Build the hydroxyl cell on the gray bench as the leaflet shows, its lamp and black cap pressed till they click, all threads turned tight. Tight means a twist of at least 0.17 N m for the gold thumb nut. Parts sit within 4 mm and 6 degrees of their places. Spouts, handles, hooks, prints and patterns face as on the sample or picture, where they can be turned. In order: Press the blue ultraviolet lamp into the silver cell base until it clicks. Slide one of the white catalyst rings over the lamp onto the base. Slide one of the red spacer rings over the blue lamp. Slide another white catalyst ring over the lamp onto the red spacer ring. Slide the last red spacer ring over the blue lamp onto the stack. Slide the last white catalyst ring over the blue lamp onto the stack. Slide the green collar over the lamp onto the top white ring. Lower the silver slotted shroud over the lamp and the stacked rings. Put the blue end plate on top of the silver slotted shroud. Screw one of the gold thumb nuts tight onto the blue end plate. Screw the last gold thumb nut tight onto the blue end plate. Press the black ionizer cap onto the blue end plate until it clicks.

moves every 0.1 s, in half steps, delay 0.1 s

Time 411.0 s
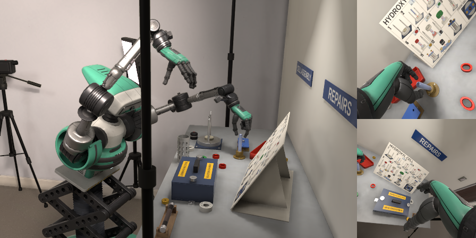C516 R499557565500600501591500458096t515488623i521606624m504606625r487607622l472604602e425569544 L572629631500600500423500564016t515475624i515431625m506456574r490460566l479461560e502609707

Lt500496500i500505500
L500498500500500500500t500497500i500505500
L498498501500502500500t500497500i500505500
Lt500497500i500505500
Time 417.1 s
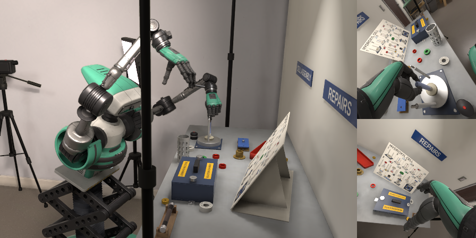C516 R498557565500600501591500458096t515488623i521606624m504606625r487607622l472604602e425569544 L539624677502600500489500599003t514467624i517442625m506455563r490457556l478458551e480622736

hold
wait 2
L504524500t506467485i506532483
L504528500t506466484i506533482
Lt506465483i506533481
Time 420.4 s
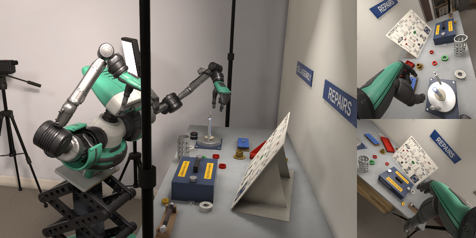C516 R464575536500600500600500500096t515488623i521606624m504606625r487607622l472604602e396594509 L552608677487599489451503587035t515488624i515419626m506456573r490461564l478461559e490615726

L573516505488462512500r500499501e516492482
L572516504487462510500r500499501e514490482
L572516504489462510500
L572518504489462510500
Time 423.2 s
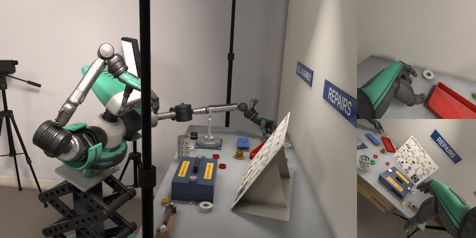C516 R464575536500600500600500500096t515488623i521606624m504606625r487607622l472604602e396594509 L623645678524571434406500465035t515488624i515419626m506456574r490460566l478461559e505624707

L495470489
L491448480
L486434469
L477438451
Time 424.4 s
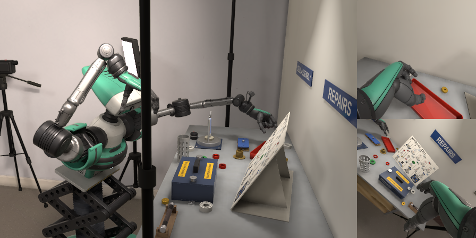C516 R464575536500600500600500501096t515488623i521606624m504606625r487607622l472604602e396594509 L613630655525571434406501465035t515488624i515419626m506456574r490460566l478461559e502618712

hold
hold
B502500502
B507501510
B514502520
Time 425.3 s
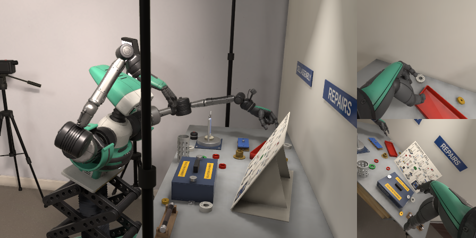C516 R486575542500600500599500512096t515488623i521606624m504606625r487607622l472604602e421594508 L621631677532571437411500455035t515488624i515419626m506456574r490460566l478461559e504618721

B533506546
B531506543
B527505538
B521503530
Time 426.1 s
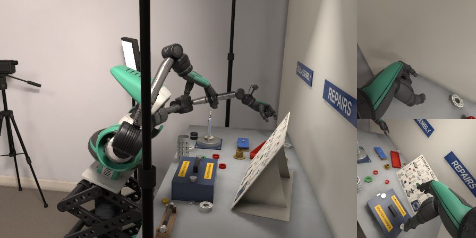C516 R515575554500600500596500527096t515488623i521606624m504606625r487607622l472604602e457594511 L628630708541571443419500442035t515488624i515419626m506456574r490460566l478461559e506618734

hold
hold
hold
hold
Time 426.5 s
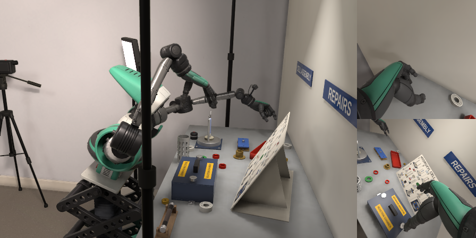C516 R515575554500600500596500527096t515488623i521606624m504606625r487607622l472604602e457594511 L628631708541571443419500442035t515488624i515419626m506456574r490460566l478461559e505618734

hold
L502502486500502500500
L509508467500506500500
L517514441500512500500
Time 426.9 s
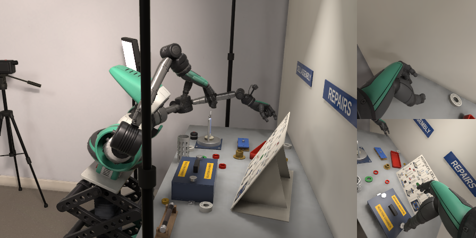C516 R515575554500600500596500527096t515488623i521606624m504606625r487607622l472604602e457594511 L628631707541571442418500442035t515488624i515419626m506456574r490460566l478461559e506618733

L522518424500514500500
L524522409500516500500
L526524404500518500500
L527524401500518500500
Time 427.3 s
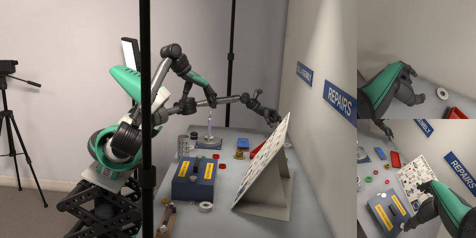C516 R515575554500600500596500527096t515488623i521606624m504606625r487607622l472604602e457594511 L632635691534571438413500451035t515488624i515419626m506456574r490460566l478461559e511619727

L527524401500518500500e537502443
L524526409500516500500
L522528424499514498500
L513534452
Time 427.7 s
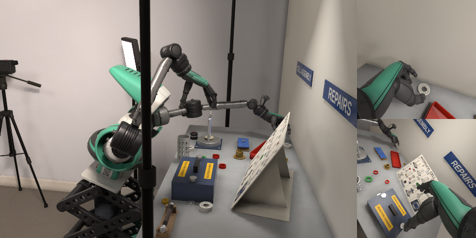C516 R515575554500600500596500527096t515488623i521606624m504606625r487607622l472604602e457594511 L637641670526571434407500463035t515488624i515419626m506456574r490460566l478461559e520621714

L506534480500504500500
L500520496
hold
hold
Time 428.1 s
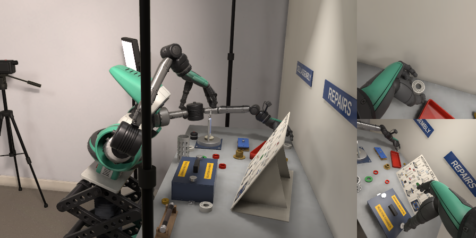C516 R515575554500600500596500527096t515488623i521606624m504606625r487607622l472604602e457594511 L638646667524571434406500465035t515488624i515419626m506456574r490460566l478461559e521623712

hold
hold
L504506500
L510516498
L511526495
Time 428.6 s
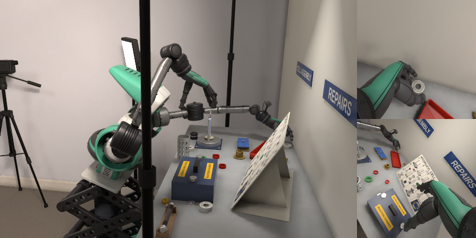C516 R515575554500600500596500527096t515488623i521606624m504606625r487607622l472604602e457594511 L638646667525571434406500465035t515488624i515419626m506456574r490460566l478461559e522624710

L508532498
L504530500
L501524502t500497500i500503500
L500514500t500495500i500505500
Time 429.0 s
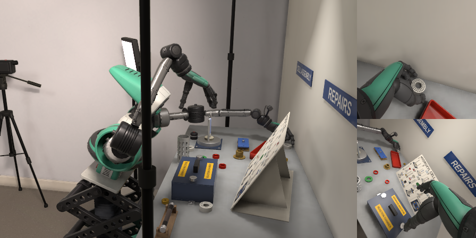C516 R515575554500600500596500527096t515488623i521606624m504606625r487607622l472604602e457594511 L640652666524571434406500465035t515488624i515419626m506456574r490460566l478461559e522627709

L498504501499498498500t500495500
Lt500496500i500505500
L498498501500500500500t500496500i500505500
Li500505500
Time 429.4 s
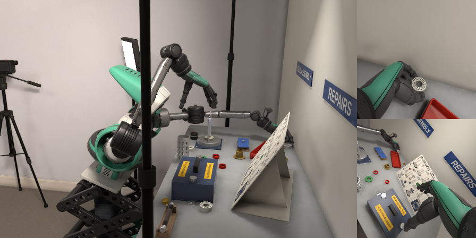C516 R515575554500600500596500527096t515488623i521606624m504606625r487607622l472604602e457594511 L640654666526570434407500464027t515483624i515425626m506456574r490460566l478461559e522627710

Lt500499500i500502499
Lt500494500i500506499m500500498r500500499l501500499
Lt500493499i500507499m500500497r500500497l501500497
Lt500492499m500500497
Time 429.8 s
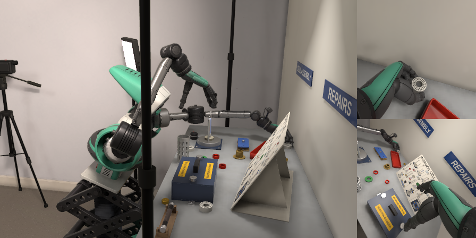C516 R515575554500600500596500527096t515488623i521606624m504606625r487607622l472604602e457594511 L640654666525571434406500465026t515482625i515427625m506456573r490460565l479461559e522627710

Lt500492499i501508499m500500497r500500497
Lm500500497r500500497l500500498
L500490500m500500497l500500498
L500472500m500500497r500500497l500499498
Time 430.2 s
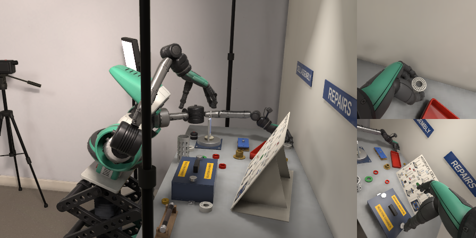C516 R515575554500600500596500527096t515488623i521606624m504606625r487607622l472604602e457594511 L640653666525571434406500465025t515482624i515427626m506456568r490460561l479461555e522627710

L487448501
L465430505m500500497r500499498l500499498e478464543
L442424512
L427426514
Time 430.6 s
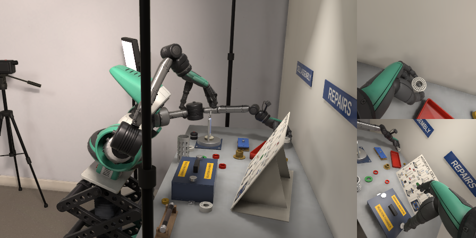C516 R515575554500600500596500527096t515488623i521606624m504606625r487607622l472604602e457594511 L636643667525571434406500465025t515482624i515427626m506456565r491459559l479459553e521623713

L433438512m500499499r499499499l500499499
L448454507
L469474504
L486488502
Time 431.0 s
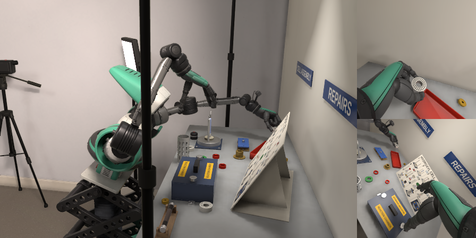C516 R515575554500600500596500527096t515488623i521606624m504606625r487607622l472604602e457594511 L624632669526571434407500464026t515482624i515427626m506455564r490458558l478458552e513618725

hold
hold
hold
B499499501
B494495507
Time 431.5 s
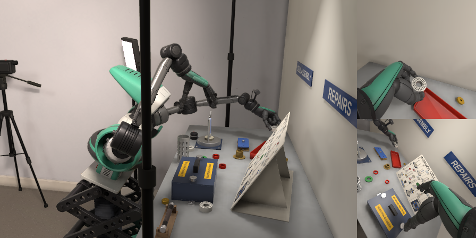C516 R515575554500600500596500527096t515488623i521606624m504606625r487607622l472604602e457594511 L623631669525571434406500465026t515482624i515427626m506455564r490458557l478458552e512618727

B486487519
B475477533
B466469544
B461464551
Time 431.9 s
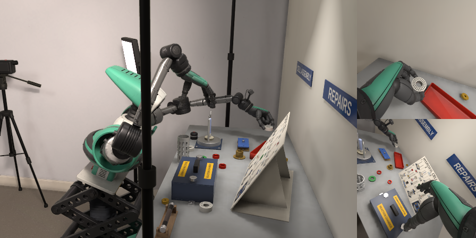C516 R513575556499600500594501533096t515488623i521606624m504606625r487607622l472604602e457594509 L613632678529571435409500459026t515482624i515427626m506455564r490458557l478458552e501618727

B459462553
B461463552
B465467546
L502500499 B473474537
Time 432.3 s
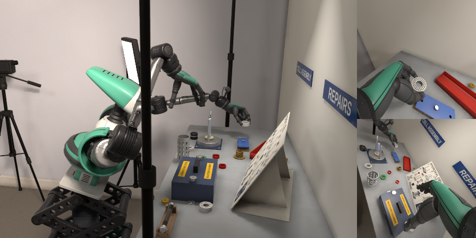C516 R503575557500600500588500548096t515488623i521606624m504606625r487607622l472604602e456594502 L582631694539571441417500445026t515482624i515427626m506455564r490458557l478458552e462618725

B482483524
B492493511
hold
hold
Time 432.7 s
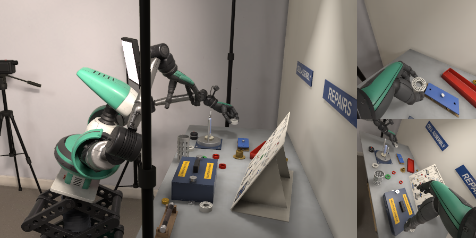C516 R501575557500600501586500551096t515488623i521606624m504606625r487607622l472604602e456594500 L574631697542571443419501441026t515482624i515427626m506455564r490458557l478458552e452618723

hold
hold
hold
hold
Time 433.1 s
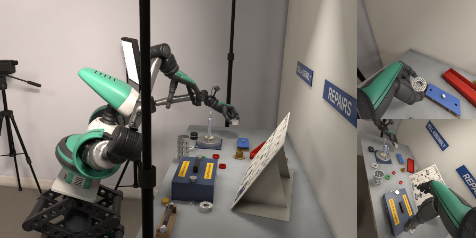C516 R501575558500600500586500551096t515488623i521606624m504606625r487607622l472604602e456594501 L574631697542571443419500441026t515482624i515427626m506455564r490458557l478458552e452618723

hold
L494484492500492500500
L484462481500482500500
L473440466500472500500
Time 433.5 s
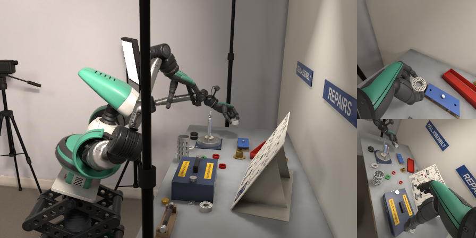C516 R501575558500600500586500551096t515488623i521606624m504606625r487607622l472604602e456594501 L573628696545571445422500437026t515482624i515427626m506455564r490458557l478458552e451616724

L467428458500464500500
L464426451500460500500
L459430446500458500500
L456438439500458500500e510452475
